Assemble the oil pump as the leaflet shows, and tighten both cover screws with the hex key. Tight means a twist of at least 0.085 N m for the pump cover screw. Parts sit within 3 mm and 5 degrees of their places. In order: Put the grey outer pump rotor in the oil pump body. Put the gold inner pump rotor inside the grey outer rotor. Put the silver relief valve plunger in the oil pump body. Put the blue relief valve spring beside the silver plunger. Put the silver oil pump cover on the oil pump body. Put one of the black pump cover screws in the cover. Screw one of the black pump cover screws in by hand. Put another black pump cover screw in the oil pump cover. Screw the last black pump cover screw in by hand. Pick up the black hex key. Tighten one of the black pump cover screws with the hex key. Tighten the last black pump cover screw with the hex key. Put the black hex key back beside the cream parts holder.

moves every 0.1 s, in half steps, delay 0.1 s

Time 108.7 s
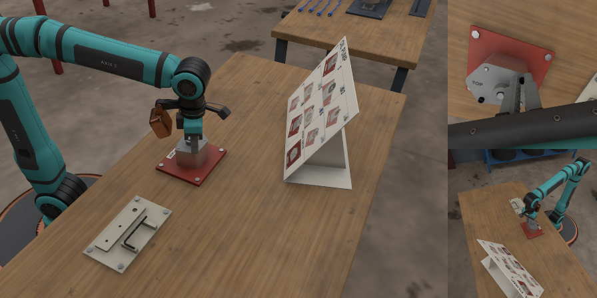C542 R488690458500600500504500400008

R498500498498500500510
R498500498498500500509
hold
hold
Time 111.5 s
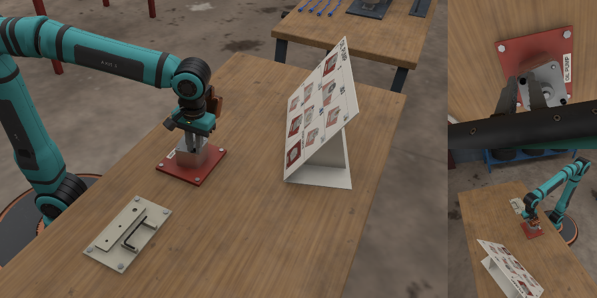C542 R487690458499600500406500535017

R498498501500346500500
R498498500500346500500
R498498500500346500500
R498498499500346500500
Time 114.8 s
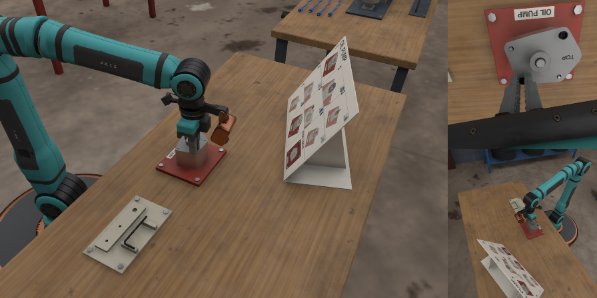C542 R487690458500600501533499594009

R499496498497654502500
R499496499497654500500
R498496499498654499500
R499496497498654499500
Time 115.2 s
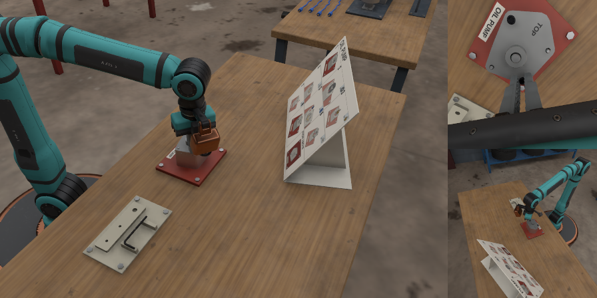C542 R487690459499600500596500529009

R498496498498654500500
R498496498498654502500
R498496498498654500500
R497496499498652501500
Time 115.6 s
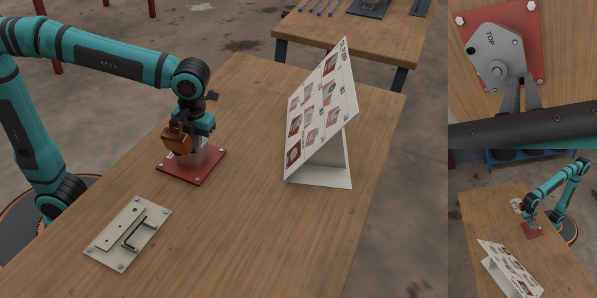C542 R487691459500600500591500458009

R498496497498652501500
R497496497499646502500
R497496498500608500500
R499496497500564500500
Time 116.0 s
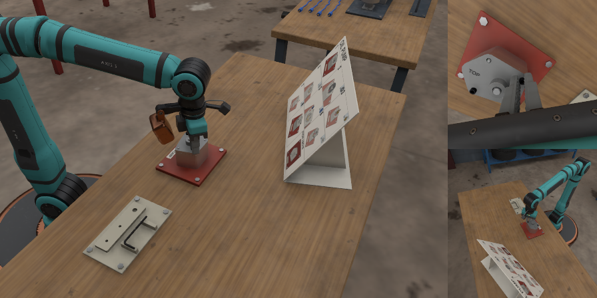C542 R488691458500600500531500405009

hold
R498496498
hold
hold
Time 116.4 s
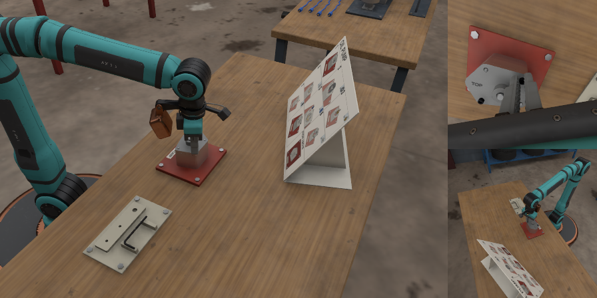C542 R488691458499600500503500400009

R498496498498498500510
R498496498498498500508
hold
hold
R496498502500474500500
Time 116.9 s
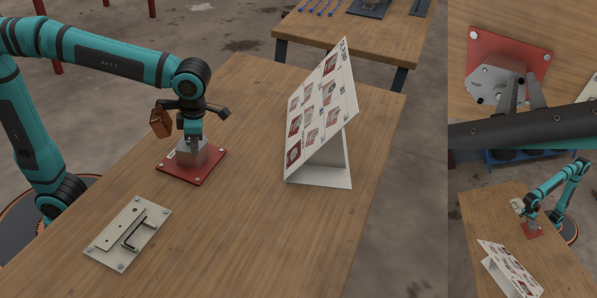C542 R488690458499600500503500400017

R498498502500430500500
R498498500502386500500
R498498500502360500500
R498498499503350499500
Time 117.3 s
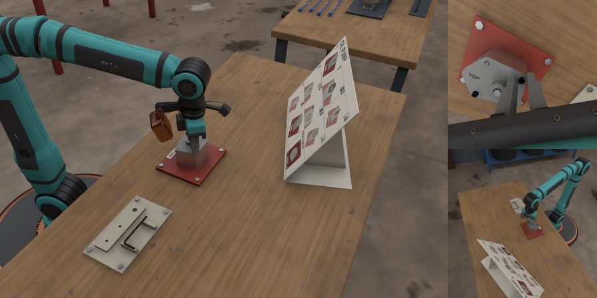C542 R487690458499600500522500402017

R497498501501348498500
R497496500501346498500
R498498501500346500500
R498498501500346500500
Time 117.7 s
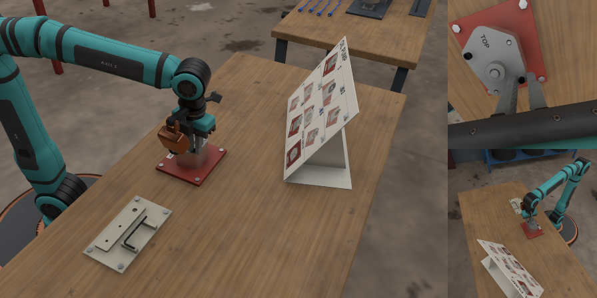C542 R488690458500600500585501448017

R498498500500346500500
R498498500502346498500
R496496499502346498500
R497498501503346499500
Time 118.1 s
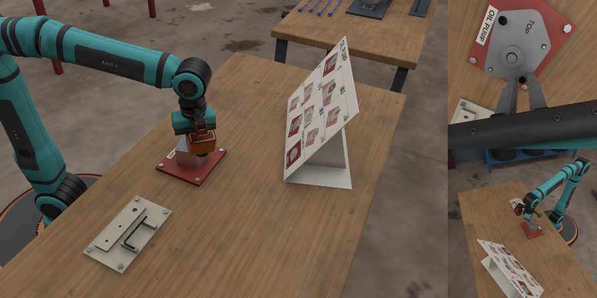C542 R488690458499600500593501538017

R497498501501346498500
R499498501501344499500
R497498499502344499500
R498498501502346499500
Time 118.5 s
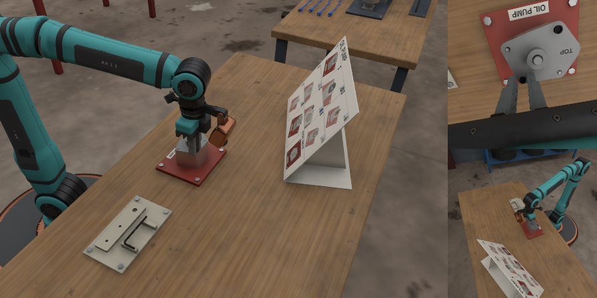C542 R487690458499600500534500594017

R498498500500346500500
R498498500500346500500
R498498499500346500500
R498496499502346501500
